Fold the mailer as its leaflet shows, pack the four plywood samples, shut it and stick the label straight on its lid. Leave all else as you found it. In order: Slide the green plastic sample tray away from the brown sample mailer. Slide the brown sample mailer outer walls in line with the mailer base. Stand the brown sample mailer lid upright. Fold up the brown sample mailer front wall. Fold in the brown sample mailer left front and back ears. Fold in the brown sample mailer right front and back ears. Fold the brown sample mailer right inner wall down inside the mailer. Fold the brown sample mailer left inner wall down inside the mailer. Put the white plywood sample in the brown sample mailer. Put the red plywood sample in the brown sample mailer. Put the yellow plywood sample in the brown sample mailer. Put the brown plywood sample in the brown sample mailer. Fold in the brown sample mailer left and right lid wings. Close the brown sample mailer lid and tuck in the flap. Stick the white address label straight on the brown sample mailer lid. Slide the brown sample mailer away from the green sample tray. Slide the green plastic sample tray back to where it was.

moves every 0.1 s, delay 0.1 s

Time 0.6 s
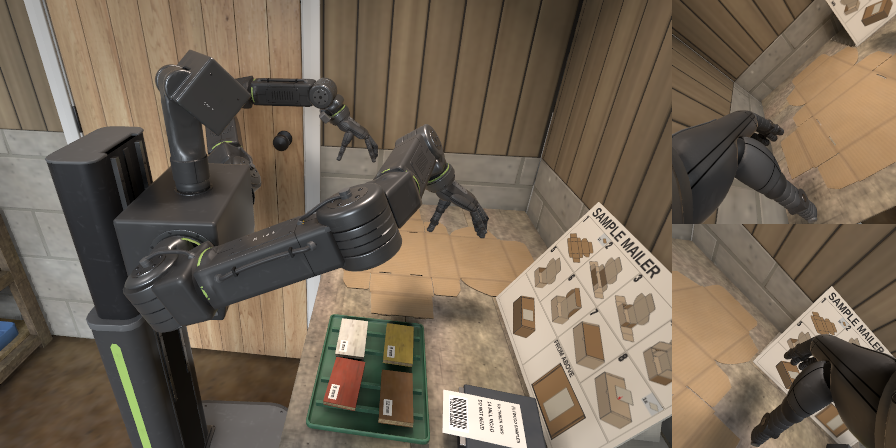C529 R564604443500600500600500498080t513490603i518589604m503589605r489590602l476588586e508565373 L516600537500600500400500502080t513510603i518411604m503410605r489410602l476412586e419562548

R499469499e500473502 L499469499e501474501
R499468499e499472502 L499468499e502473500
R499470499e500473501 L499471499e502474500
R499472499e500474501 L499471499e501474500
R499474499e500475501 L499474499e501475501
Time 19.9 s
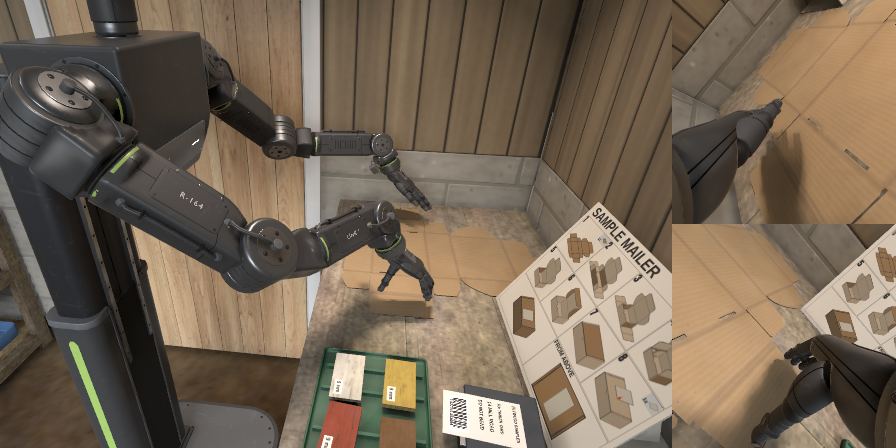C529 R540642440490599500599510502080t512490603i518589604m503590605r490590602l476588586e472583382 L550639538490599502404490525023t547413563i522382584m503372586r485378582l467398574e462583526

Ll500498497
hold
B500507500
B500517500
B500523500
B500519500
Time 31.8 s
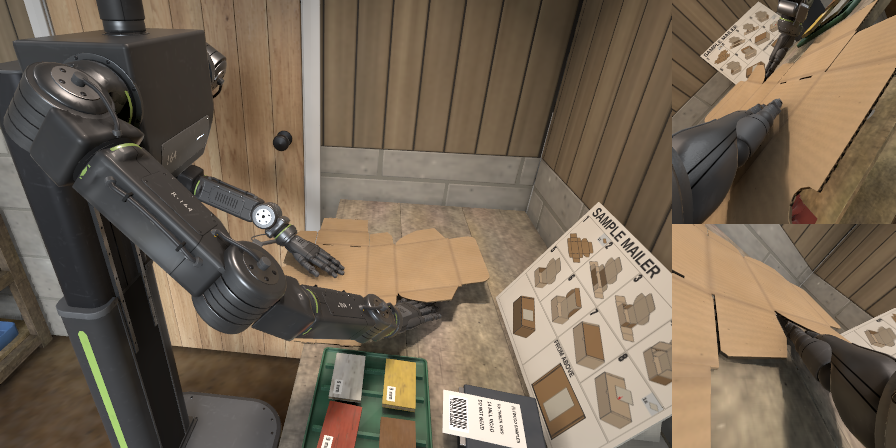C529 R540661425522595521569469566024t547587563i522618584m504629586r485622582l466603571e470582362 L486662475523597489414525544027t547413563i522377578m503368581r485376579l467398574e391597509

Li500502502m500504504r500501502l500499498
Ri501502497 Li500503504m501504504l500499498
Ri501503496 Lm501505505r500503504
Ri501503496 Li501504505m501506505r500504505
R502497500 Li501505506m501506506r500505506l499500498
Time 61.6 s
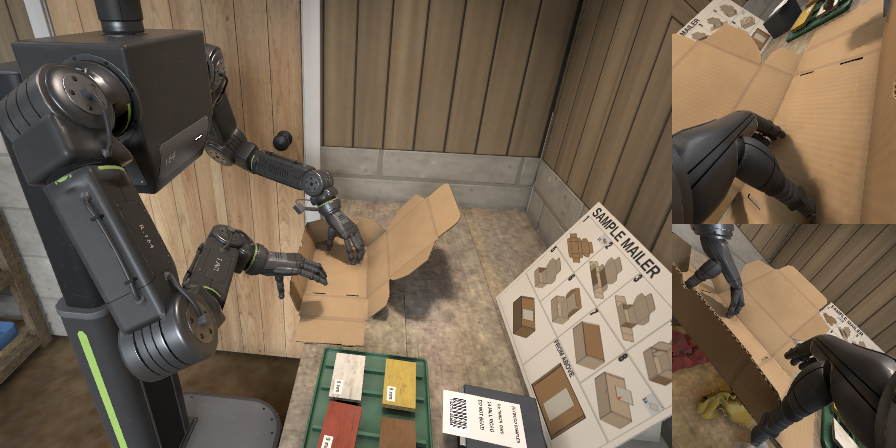C529 R483639437537593509590462521080t513490603i517589604m503589605r489590602l476588586e449595353 L506650487502600499427502568080t513508604i518416606m504409604r490410602l477413586e424592536

Lt500497501i500498499
Lt500497501i500497499m500502501
Lt500497501i500496499
Lt500497501i500495499
R510501501e498501501 Lt500498500m500501501
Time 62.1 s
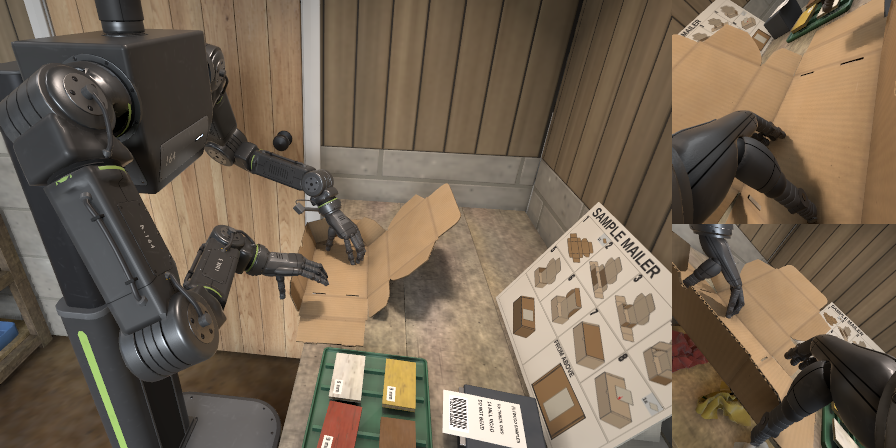C529 R484639437537593509590462521080t513490603i517589604m503589605r489590602l476588586e449595353 L506651487502600498427503568080t513510603i517416606m504410604r490410602l477413586e424592536

R528504503500499500500e494504503 Li500497499
R539504505e492507507 Li500497499
R539500506e493507509 Lt500496501i500498499
R533495509e499506512 Lt500497501
R528493513
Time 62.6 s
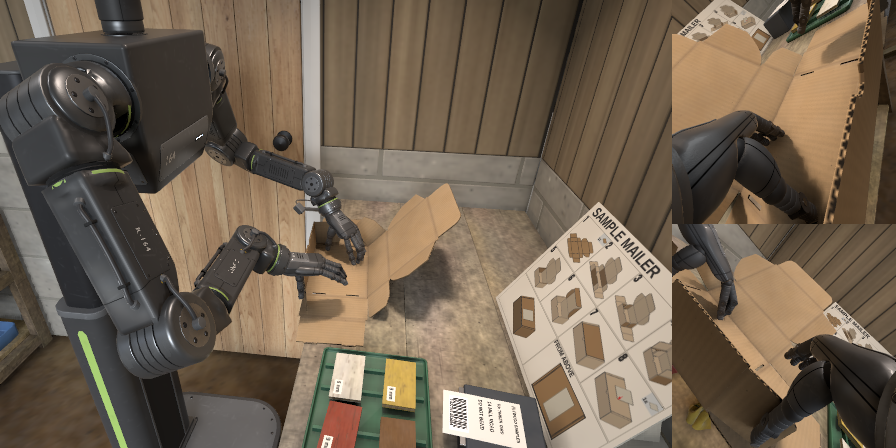C529 R496640439537593509590462522080t513489603i517589604m503589605r489590602l476588586e447597355 L506651487502600499427503568080t513511603i517414605m504410604r490410602l477413586e424592536

R523493518500500500500t500501500 Lt500498501i500497499
R519494524
R513497527t500502501
R508499530
R502500516t501503501
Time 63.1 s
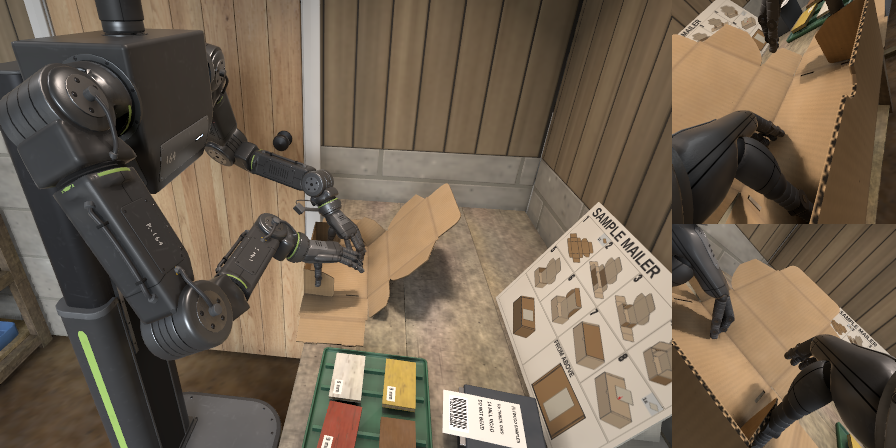C529 R504637448537593509590462522080t512488603i517589604m503589605r489590602l476588586e451598364 L506651487503600498427503568080t513511603i517414605m504411604r490410602l477413586e424592536

R498500492t502502501e499498491 Lt500495502i500499500
R497503466500499502500e496492466 Lt500494502
R498507448499498507500e495485451
R502511439499497511500e495479445 Lt500496501
R505512436499496514500t500499500e497472444 Lt500497501
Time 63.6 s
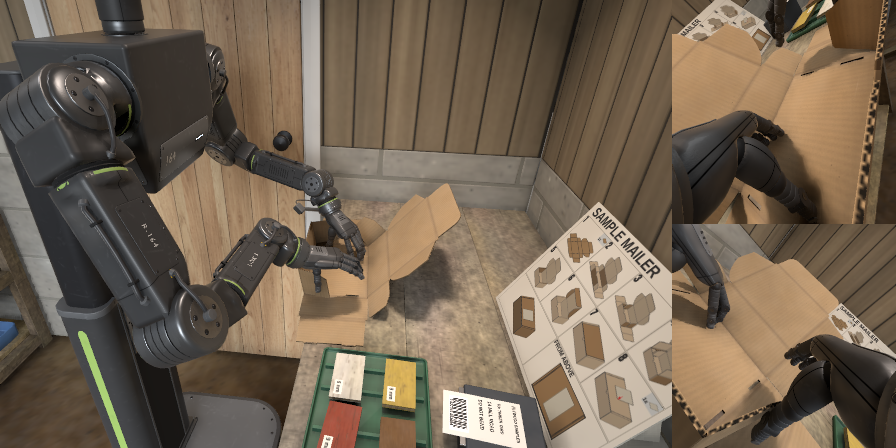C529 R503638440532594509591466523080t513491604i517589604m503589605r489590602l476588586e450597359 L506651487502600499427503568080t513510603i517413605m504410604r490410602l477413586e424592536

R512513439499495515500 Lt500498501i500499500
R521512447500496515500 Lt500496501i501500500
R536511462502498512500t500499500 Lt500495501i500501500
R551509478505500509500 Lt500496501i501500500
R551507498506499506500 Lt500497501i500499499
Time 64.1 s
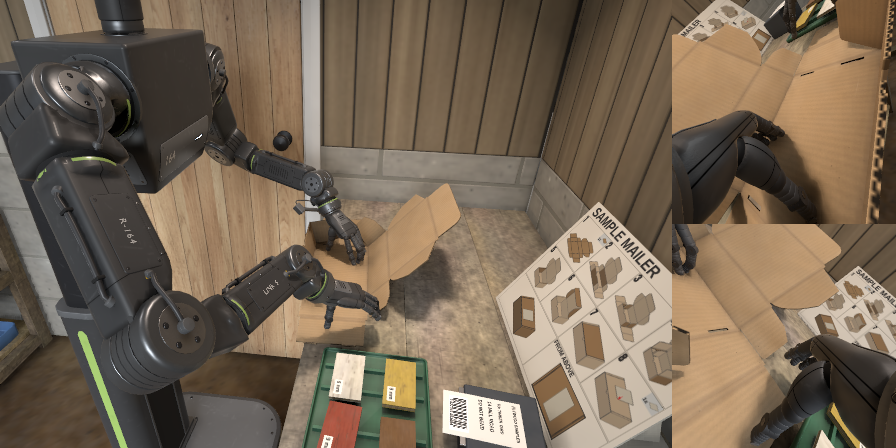C529 R512644417512599510595485529080t513490603i517589604m503589605r489590602l476588586e452585340 L506651487503600498427503568080t513510603i518414605m504411604r490410602l477413586e424592536

R537505519505497503500e528495521 Lt500498501
R511504529503496501500 Li500498499
R486502528501497501500 Lt500498501
R467500522499499501500
R457499518497503502500 L498509501
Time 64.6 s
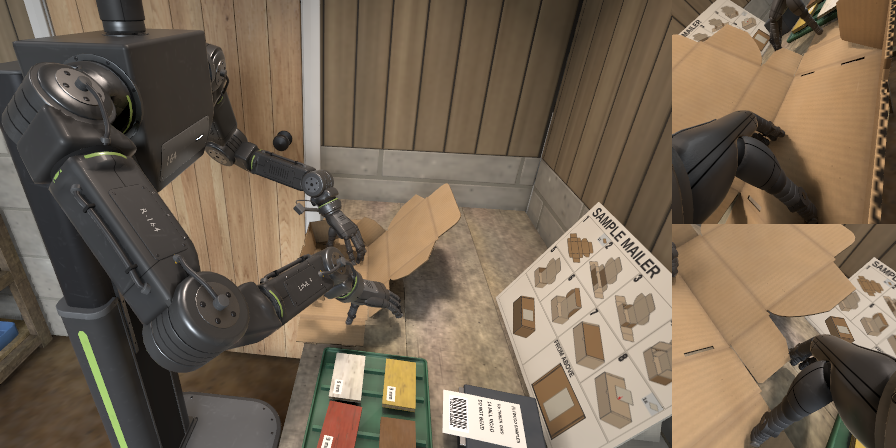C529 R520646425507599515594488532080t513490603i517591604m503589605r489590602l476588586e461583347 L506651487503600498427503568080t513511603i518414605m504411604r490410602l477413586e424592536

R455500521494509505500 Lt500498501
R459500529492516507500i502497501e495521529 Li500497499
R471499537493520507500
R485500544498521504500 Lm500500502
R497502547502518501500i501500500
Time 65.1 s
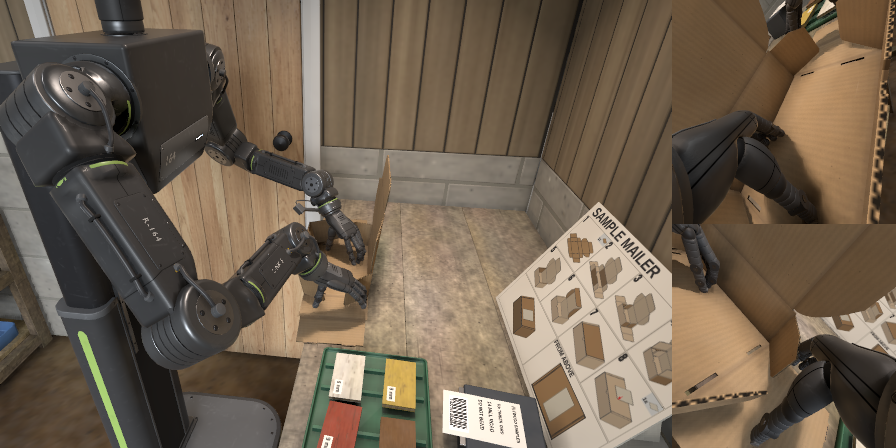C529 R503646435502600507599497514080t513490603i518588604m503589605r489590602l476588586e456591354 L506651487503600498427503568080t512512603i517413605m504411604r490410602l477413586e424592536

R504502548503515499500
R507502547503510498500e505509550
R507501545502507499500e507503548
R503501538501504499500t501500500i502501500
R495500525
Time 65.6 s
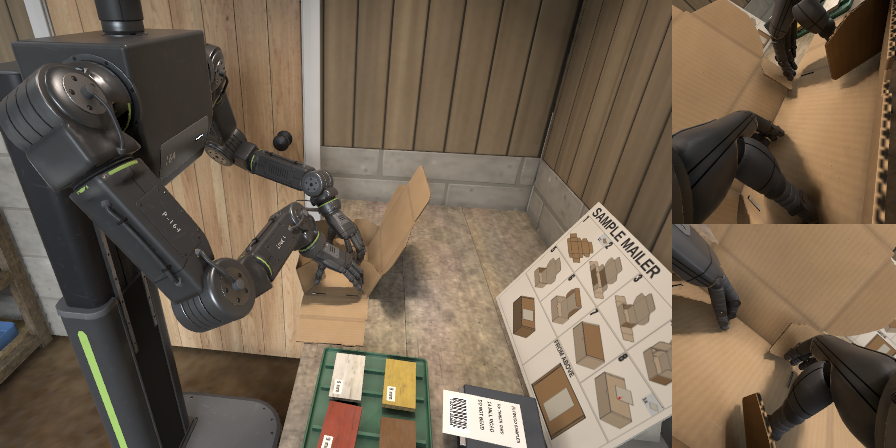C529 R504646455504599510600496495080t511490603i518588604m503589605r489590602l476588586e457597376 L506651487503600498427503568080t512511603i517413605m504411604r490410602l477413586e424592536

R491500512t503499500i501501499
R493500503
Lm499500501
R500501500t501498499
Rt501498499i500499500
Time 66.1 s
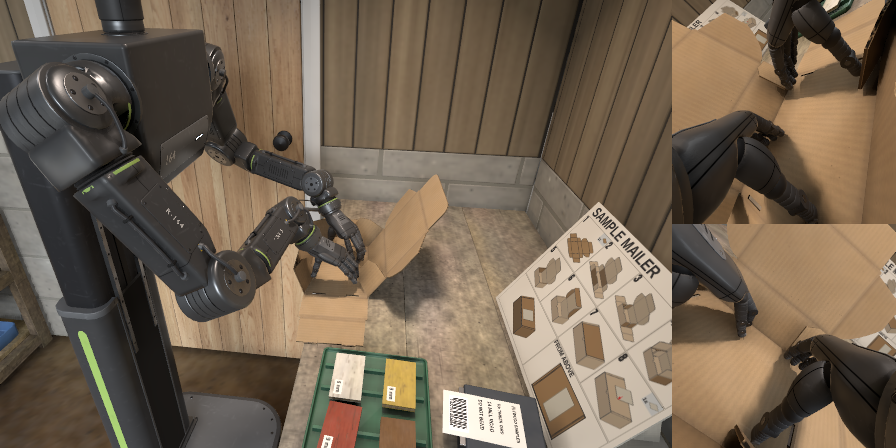C529 R501646459505599510600496494080t513491604i519588604m503589605r489590602l476588586e456598382 L506651487503600498427503568080t513511603i518413605m504410604r490410602l477413586e424592536

Rt501498499i500498501
Ri499496502 Lt500497501i500499500
Ri499496502
R501500490i499495501
R501499471500499500500t501498499i500499500m500501500
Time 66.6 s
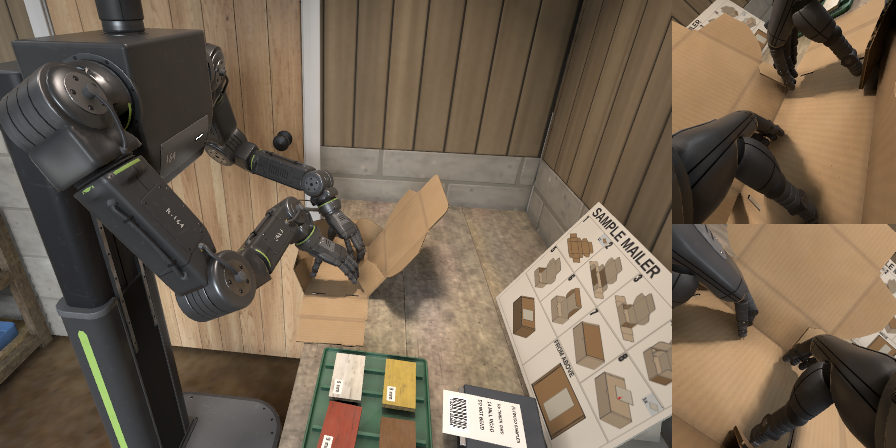C529 R501646459505599510600496494080t514490603i518584606m503589605r489590602l476588586e456598382 L506651487503600498427503568080t513511603i518412605m504410604r490410602l477413586e424592536

R500498454499497500500i500505499e497497453
R498496445499495499500i500508498e495493443
R491491444498490496500t500499500i500507498e491489438 Lt500498501
R480484446496483492500t499501501i500505498e485484432
R469482449495478487500i500502499e478480430 Li500499500
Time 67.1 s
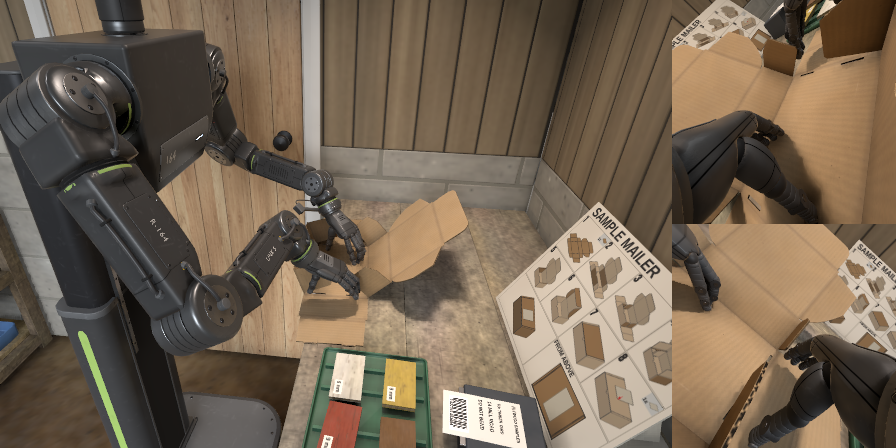C529 R500644439507599510600493502080t514488602i518589604m503590605r489590602l476588586e455596364 L506651487503600498427503568080t513511603i518412605m504410604r490410602l477413586e424592536

R462483452495477483500i500499500e470477432
R456493457498480477500t499501501e456481440 Lt500498501
R450508465503485471500e441489454 Lt500496501i500501500m500501501
R444522473508488465500e434498470 Lt500492503i500502501m500502502
R440531478512490462500e440504486 Lt500493502
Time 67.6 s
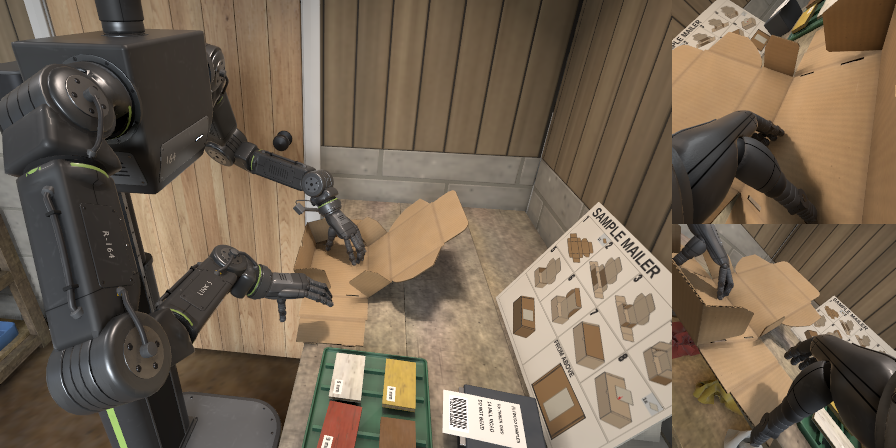C529 R484640419537592513587461529080t513490603i518589604m503590605r489590602l476588586e440588336 L506651487503600498427503568080t512511603i518413605m504411604r490410602l477413586e424592536

R444537483512490466500e458510501 Lt500495502i500499500m500501502
R458541490510491475500 Lt501496501m500501501
R475539495506494485500 Lt501497501i500499500
R490532499503497493500 Lt501498501
R498521500
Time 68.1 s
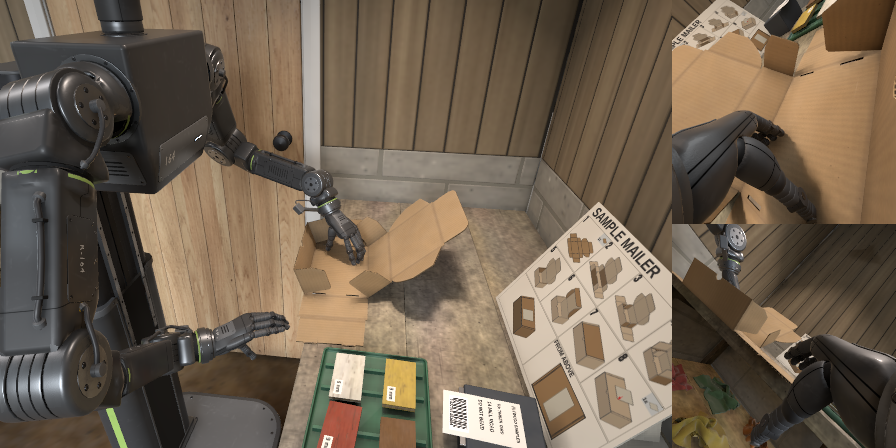C529 R466655413567567532561426529080t513490603i518589604m503590605r489590602l476588586e423593335 L506651487503600498427503568080t512511603i518413605m503410604r490410602l477413586e424592536

Li500499500
R501504500 Lt500498501
hold
Li500499500
hold
R502507501
R503521501
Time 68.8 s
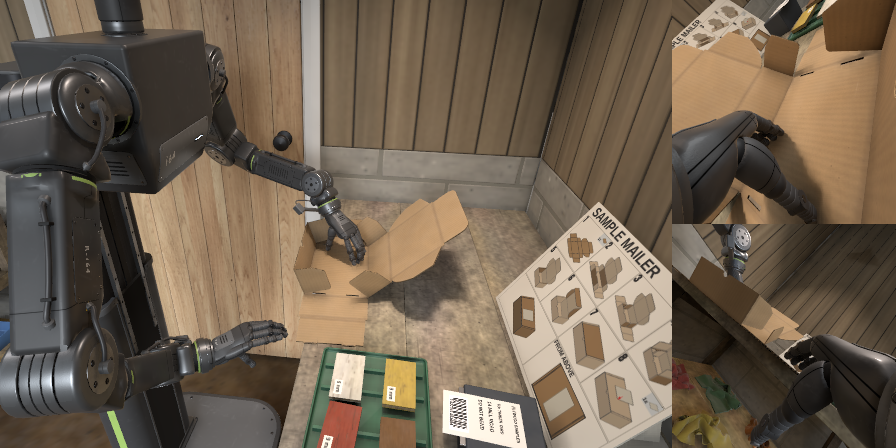C529 R466659413567567532560425529080t513490603i518589604m503590605r489590602l476588586e423595338 L506651487503600498427503568080t512512603i518412605m504410604r490410602l477413586e424592536

R509526501 Lt501494502i500502501
R518520499 Lt501489503i500504501m500503502
R524508498 Lt501484504i500507502m500504502
R525499497 Lt501487503i500504501
R521488497499500501500 Lt500491503i500499500m500503502
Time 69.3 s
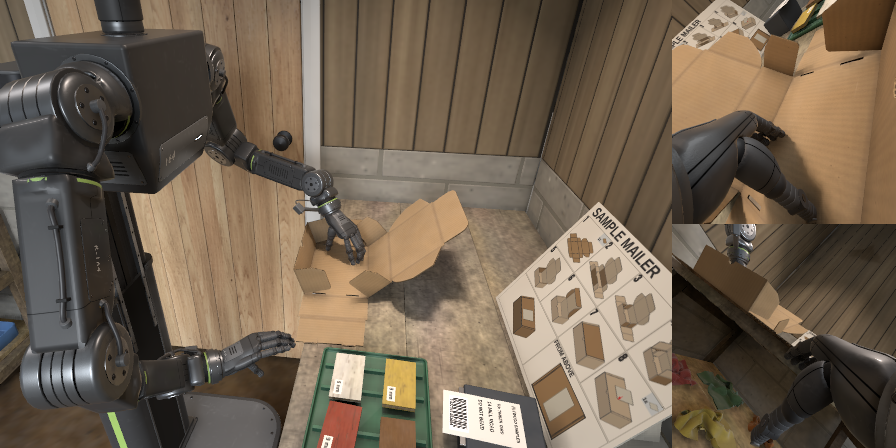C529 R471666413567566533560425529080t513490603i518589604m503590605r489590602l476588586e426598343 L506651487503600499427503568080t512510603i517416606m504410604r490410602l477413586e424592536

R515476496499498502500 Lt500494502
R513463497499496503500 Lt500495501i500497499m500502501
R517453499498493504500r498506499e510472466 Lt500497501
R520449505498492504500r497511498e512471469 Li500498499m500502501
R517449513498491505500r499502499e511474475 Lt501498501i500497499
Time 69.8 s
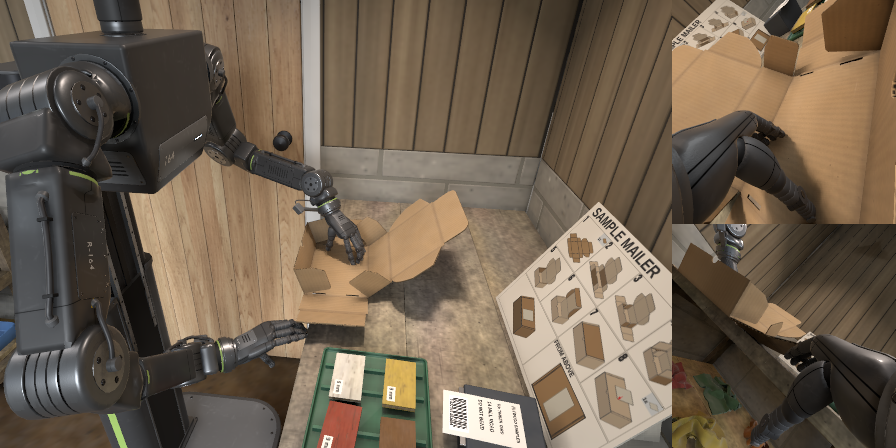C529 R477655412564569534561428533080t513490603i518589604m504589606r490588603l476588586e429591335 L506651487503600498427503568080t512510603i517415606m503410604r490410602l477413586e424592536

R516451520497490505500e512478482 Lt501498501
R516453526496488507500r500499500e516481487
R517457532495486508500i500501500e524484494 Lm500500501
R518462538494485509500e534487501 Lt501498501
R518469542494485509500i500503499e544489509
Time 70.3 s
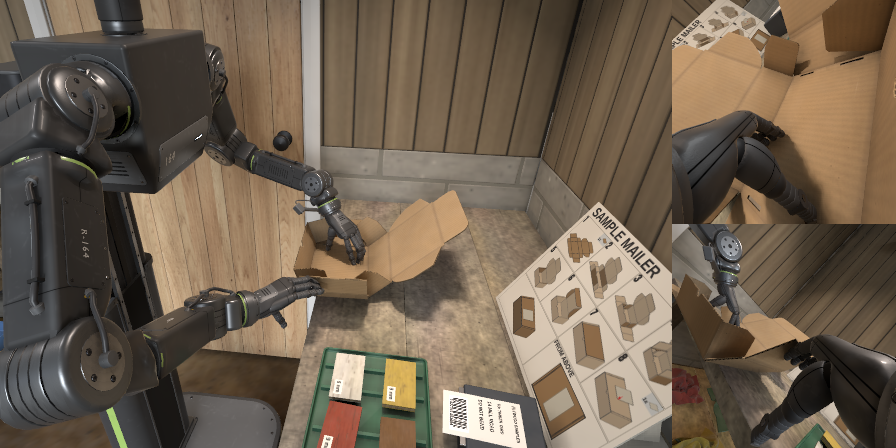C529 R484635420551577538561436546080t513490603i517587604m503590605r489590602l476588586e436582327 L506651487503600498427503568080t512511603i517414605m503410604r490410602l477413586e424592536

R518476543493485509500e553487515 Li501497499
R515484534494487507500i501503499
R509492520
R504497508i501502499 Lt500497501i500499499
Ri501501499 Lt500495502i499500500m499501502
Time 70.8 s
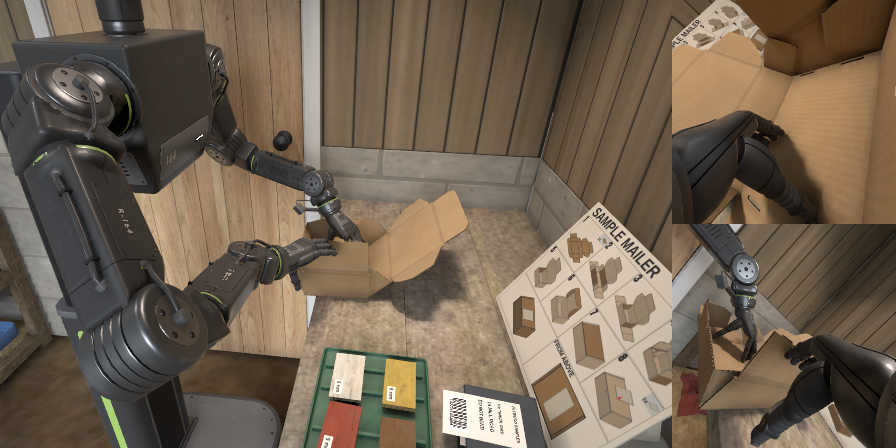C529 R489625436535585539556448564080t513490603i518589604m503590605r489590602l476588586e454577333 L506651487503600498427503568080t513512603i518413605m504411604r490410602l477413586e424592536

Ri501500500 Lt500494502i500501500
Ri501499500
Ri500497501 Lt501495502i501500500
Ri500496501 Lt501496501i500499500m500501501
R501501501i500494502 Lt501497501i500499500
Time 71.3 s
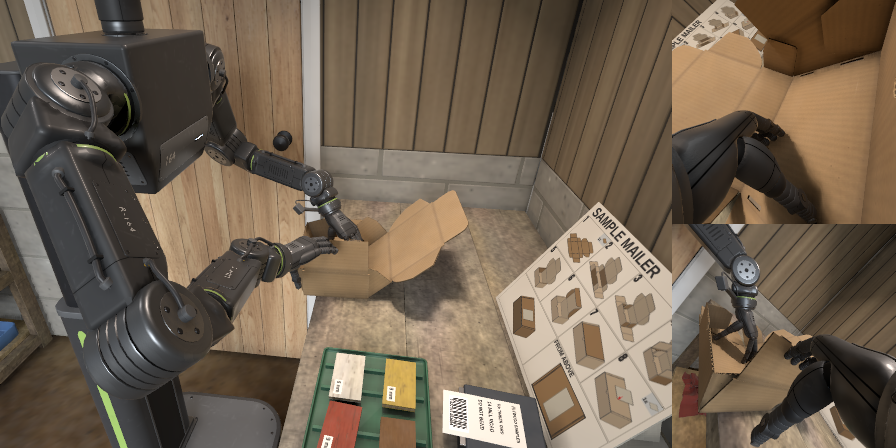C529 R489625436534585539556448564080t513490603i518588604m503590605r489590602l476588586e454577333 L506651487503600498427503568080t512511603i518413605m503410604r490410602l477413586e424592536

Ri500494502
Lt500498501i500499500
Ri500497501
hold
hold
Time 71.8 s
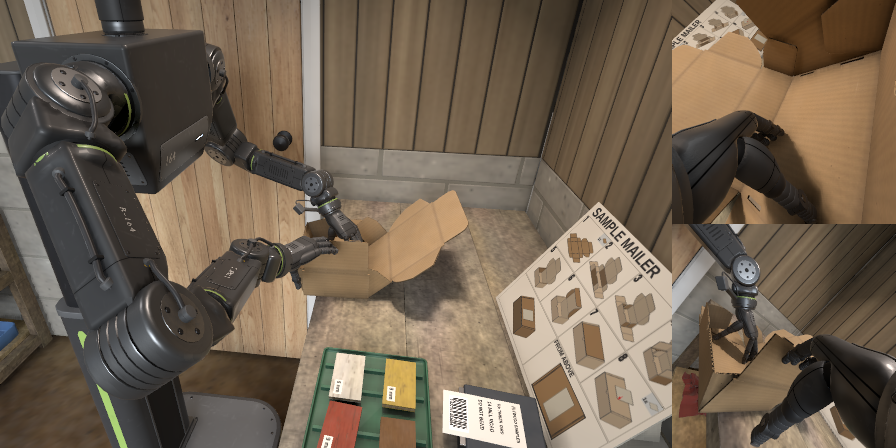C529 R489625436534585539556448564080t513490603i517580606m503590605r489590602l476588586e454577333 L506651487503600498427503568080t512512603i518413605m504410604r490410602l477413586e424592536

R489488507499500501500t500498499i500502500m500501499r500502499l500502499
R478478514499501503500t500493496i501510497m500506496r500506497l500505496
R477479524496504510500i501513496m500506497
R485491531493509518500t500496498i501513495m500504498 Lt501495502i499500500
R495505539489513527500i501514494e545506554
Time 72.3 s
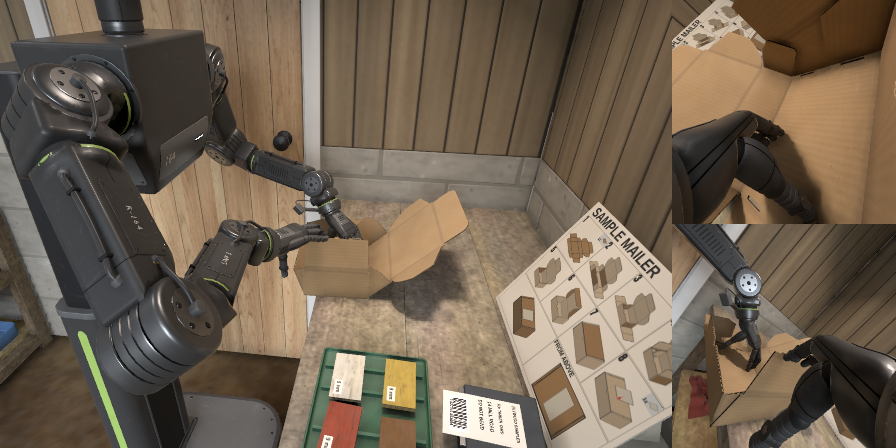C529 R483619441530588536561453563080t513483600i517588605m503595602r489595599l477591584e457577335 L506651487503600498427503568080t512512603i518413605m503410604r490410602l477413586e424592536

R501514543486515532500i501509496
R505519546484516535500i501506497 Lt501495502i500501500
R505521546484517536500i500502498 Lt501494502
R505522544485517535500i500500499e526499572
R504525540487516533500i500499499e525488566 Lt500495501
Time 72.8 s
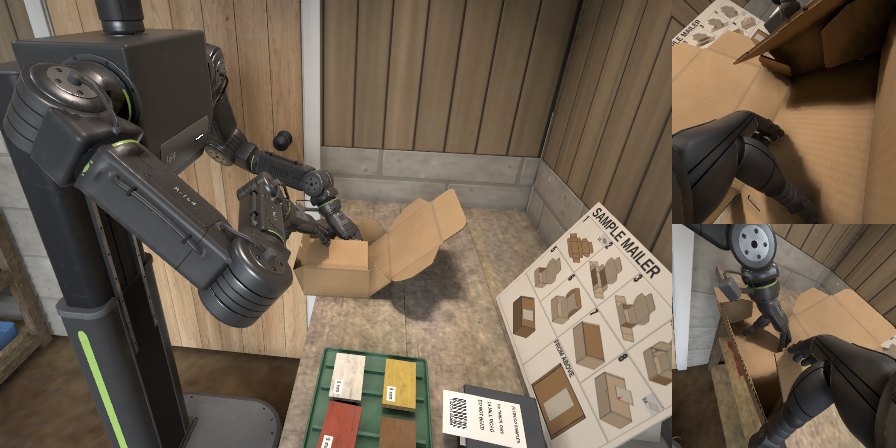C529 R481627459490599512586503550080t513484600i518598600m503595602r489596599l477591584e473580363 L506651487503600498427503568080t512511603i517413605m504410604r490410602l477413586e424592536

R504531530490512525500i500500499e519486551 Lt500496501i500499500
R505540518494507516500i500501499e506496534 Lt500497501
R508549508497503511500i500501499r502500501
R505502503500500502500t500501500i500500499m503501503r502498502l499501499 L503502502500500501500
Ri500500499m504502503r503498502
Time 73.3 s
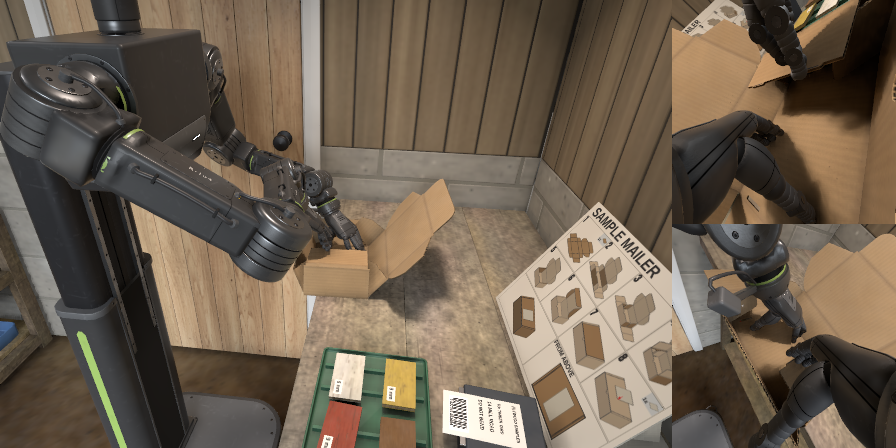C529 R482629467474596505590523536080t513484600i518594602m500593601r488596598l477591583e479575381 L506651487503600499427503568080t510511603i517412605m502410604r490410602l477413586e424592535

Rm504503503
Rm504505502r501500500l500502499
R499503499m505507501r499500500
R499501502t500499500i500505497m505509499r499502499e502495500 L500502500t499498501
R499496507m505509498l500503498e505491505 L500502500500500500500
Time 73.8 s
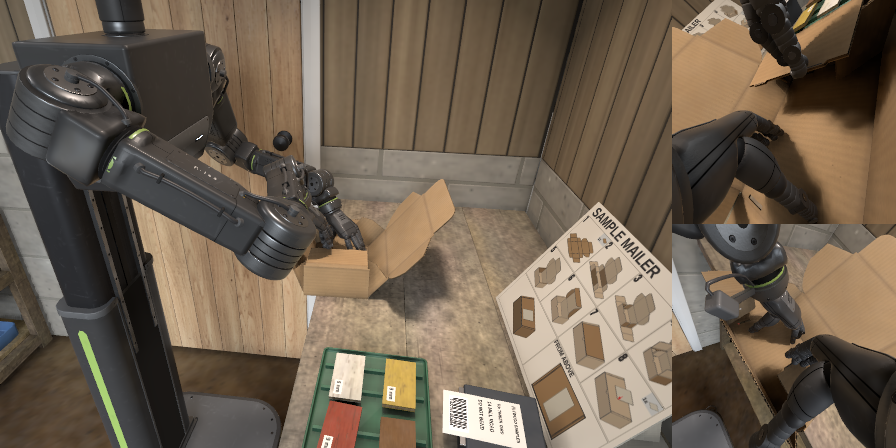C529 R483628468473596505590524535080t513485600i518591603m503591605r490594600l477591583e480575382 L506650487503600499427503568080t513511603i517412605m504410604r490410602l477413586e424592536

R499490513i500505497m504509497e506490511 Lm499500501
R498485516m499500498l500501499
R498486514m497497499 Lt499498501
R498491509m497497500
Rm498498500
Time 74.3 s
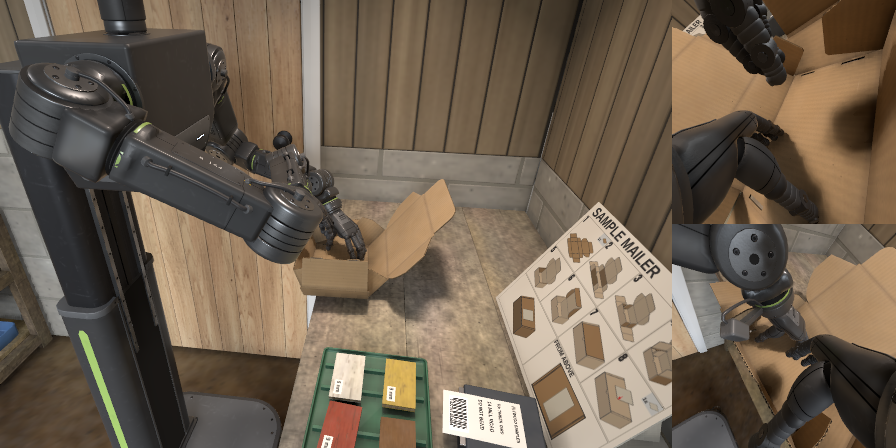C529 R482624474471596504590526536080t513484600i517593603m505597602r489596599l477593582e481572386 L507650488503600499427503568080t514511603i517412605m504410605r490410602l477413586e424592536

hold
hold
hold
hold
R499500498
R498499497 Li500499500
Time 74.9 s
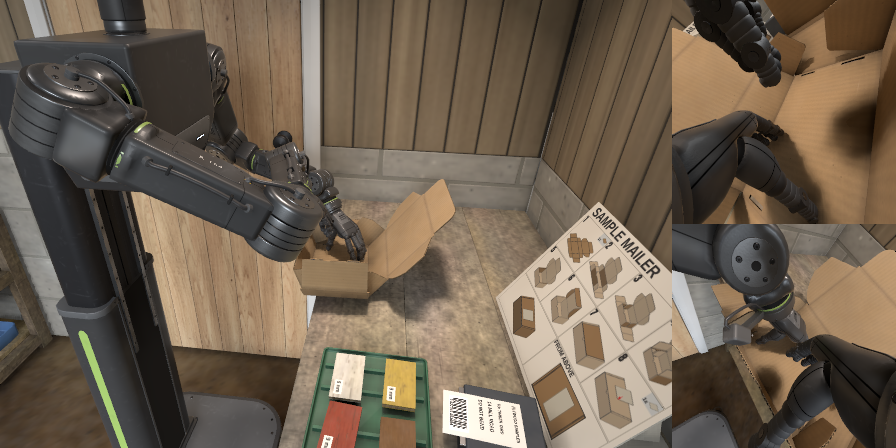C529 R482623474471596504590526536080t513484600i517593602m503596602r489596599l477593582e482572387 L507650487503600498427503568080t513511603i517412605m504410605r490410602l477413586e424592536

hold
hold
hold
R498520491500500504500e497505493
R498539483499500508500e495508488
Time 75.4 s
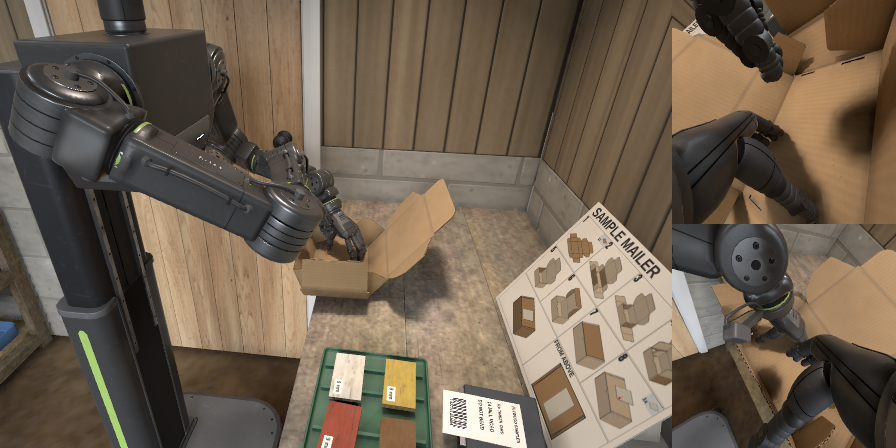C529 R482623473471596505590526536080t513484600i517593602m503596602r489596599l477593582e482572387 L507650487503600498427503568080t513511603i517412605m504410605r490410602l477413586e424592536

R499551482499500508500e492513490
R503548489e491514497
R511536495
R519523497500500500500
R522513497
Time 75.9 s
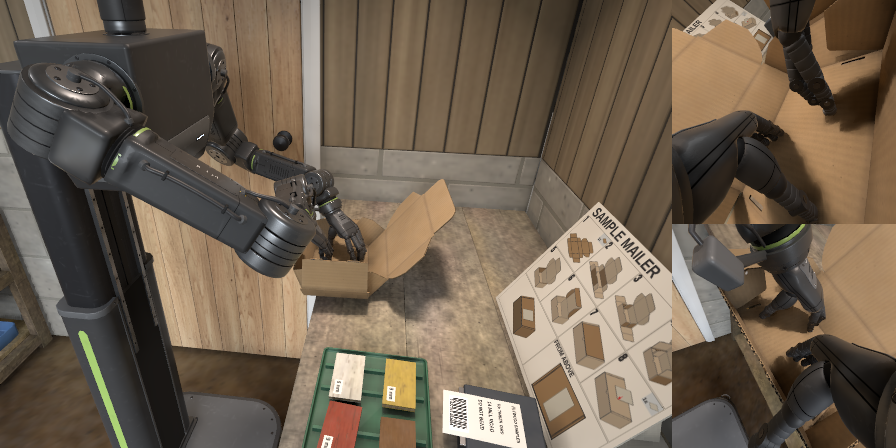C529 R483641469463593503587534536080t513484600i517594602m503596602r489596599l477593582e479576384 L507650487503600498427503568080t513511603i517412605m504411605r490410602l477413586e424592536

R519510497
R512509498
R506510498e495507502
R502508499t498502500
Rt498502500
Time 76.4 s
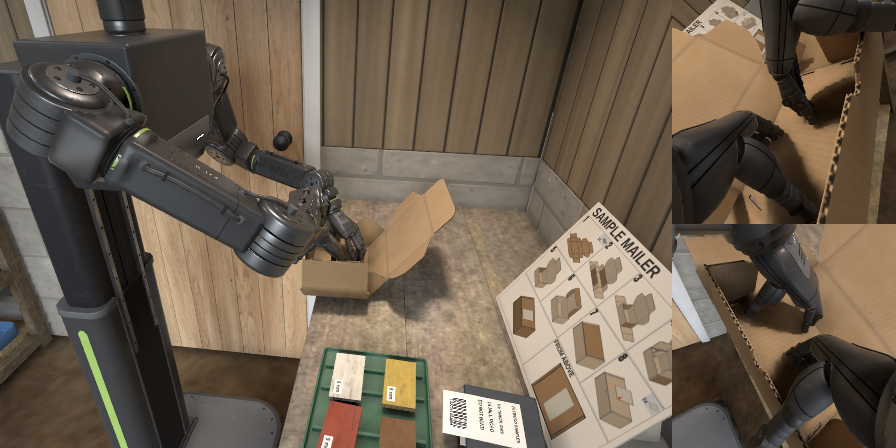C529 R490646468463593503587533536080t514482600i517594602m504594602r489596599l477593582e478577385 L506650487503600499427503568080t513511603i517412605m504410605r490410602l477413586e424592536

Rt498502500m499503500
hold
Rm499504500
Rm499505500 L500499501t500499500r500499500
Rm499506500r500502499 L501481502t500505498i500493497m500495497r500494497l499494496
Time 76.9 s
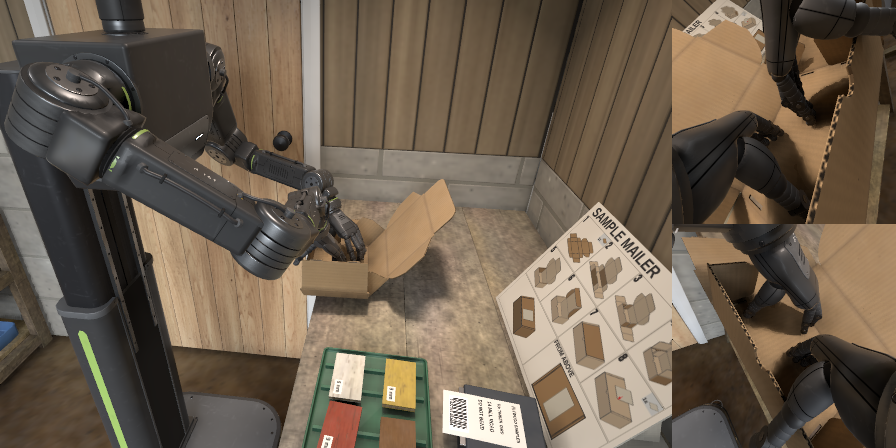C529 R490646468465594503588532536080t513484600i517594602m504593602r490595599l477593582e477578385 L506650487503600499427503568080t513511603i517412605m504410605r490410602l477413586e424592536

L501460504500499501500t501515492i501483491m500487492r500486492l499489492
Rm499507500 L502443505t499519488i501479486m500485490r500484489l498484485
Rm499508500 L501441505499499502500t500515489m500485489
Rr500499500 L502449506493498505500t499508492i500492492r500492494
Rm499509499 L503460507486495509500t500503496r500495496l499496495e506486513
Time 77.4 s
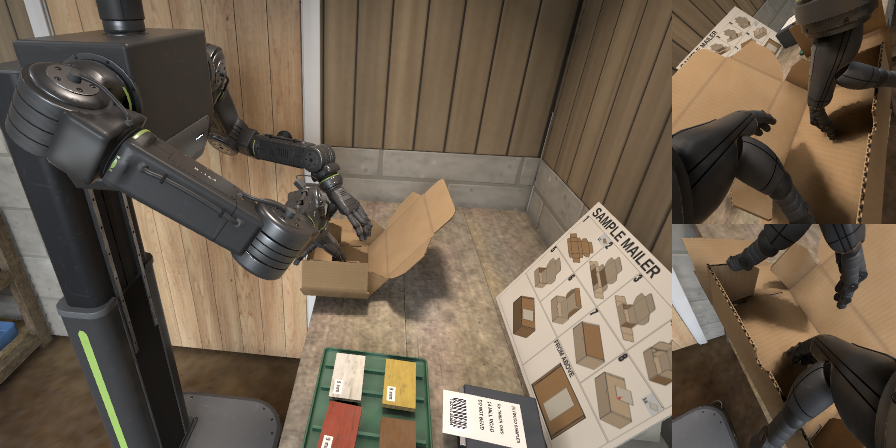C529 R490646468465594504588531536080t513484600i517594602m504593602r489597598l477593582e477578385 L507632489502600498426503567080t513530592i518392592m503393594r490393591l475398574e425587542

Rm499510499 L505474509477493514500t500501498m500498498e503493506
L507485510470490518500t501500499i500499499e502501499
Rt499500501i500501499m498511499 L508493511466489520500t499500499e502507493
Ri500501499m498511498 L509496511464488521500t500500499e502512488
Ri500501499m498512498 L508497510464488521500t500500499e503516485
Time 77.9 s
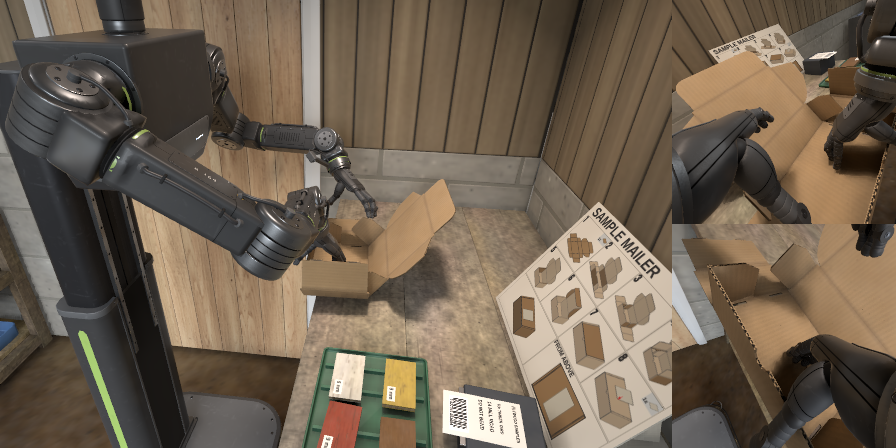C529 R490646468465594504588531536080t512483600i517594602m503593603r490596598l477593582e477578385 L508622493483590459417510555080t512531589i518390590m503389591r490389588l475396572e426584544

Rt500501500m499513497 L508497510464489521500t501500500e505517482
L507499509464489521500
Rt501501500m499514496 L508502507464489519500e508515482
Rt501501500 L510509504463492516500e516513483
L513515500463495512500e526511483
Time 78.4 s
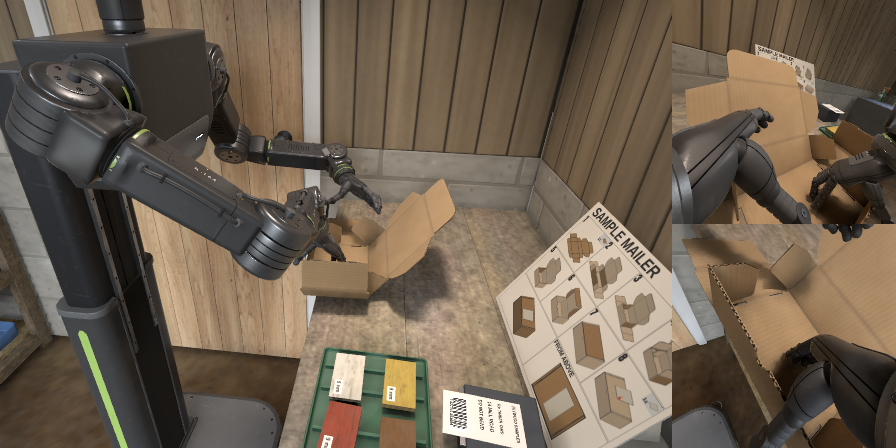C529 R490646468465594504588531536080t512484600i517592603m503593603r490596598l477593582e477578385 L511621495474546415406509534080t513531589i518390590m503389591r490389588l474396571e429591537

Rm499515495 L511513499474497507500e523508486
L507507499487498503500e513504492
Rm499515495 Le503501498
Rm499516495
Rt499499500m499516495
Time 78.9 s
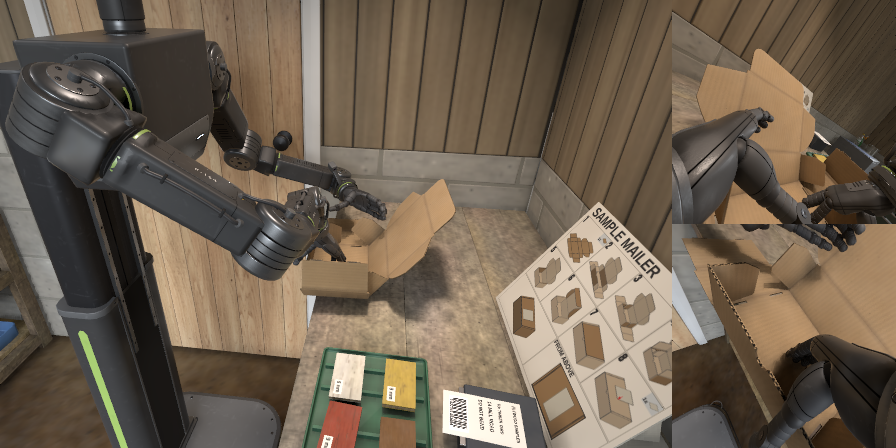C529 R490646468465594504588531536080t513484600i517592603m504594602r490596598l477593582e477578385 L515623495475518405405512527080t513531589i518390590m503389591r490389588l474396571e436594532

Rm499516495 L500500499
Rm499517495 L500501499500500500500
L500506499
L499511500e504499500
Rm498517495 L496512500e501498503
L492509500500499500500e494497506
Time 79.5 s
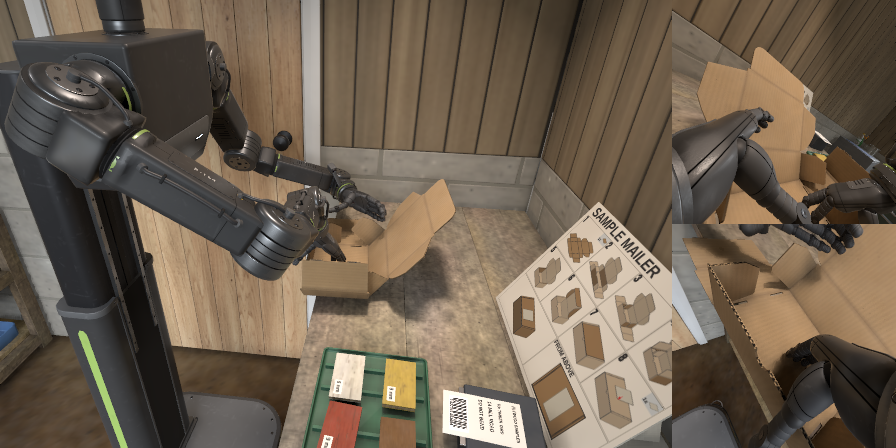C529 R490646468465594504588531536080t513483600i517592603m504595602r490596598l477593582e477578385 L514625495475518405405512527080t513531589i518390590m503389591r490389588l474396571e437594532

Rt500501500 L487505498500498500500e484498506
L482502497500497500500
L479502496500496500500l499499498
Rm499517495 L479503496500496500500
L482505496502496498500l499498498
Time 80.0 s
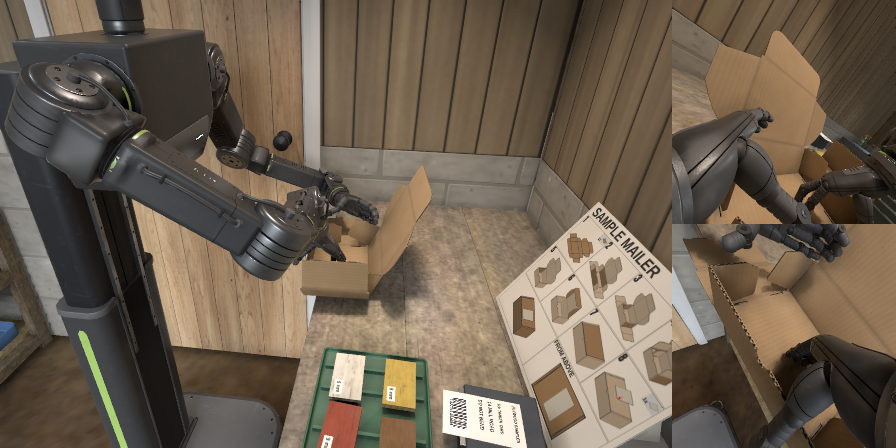C529 R490646468465594504588531536080t513484600i517592603m503595602r490596598l477593582e477578385 L509627495478518404404513524080t513531589i518390590m503389591r490389588l475396571e430594534

Rt499500500 L487507497504497496500l499499498
L492510497507497492500l499498497
L496511497508498490500e489505492
L499508497507498492500l499498498
hold
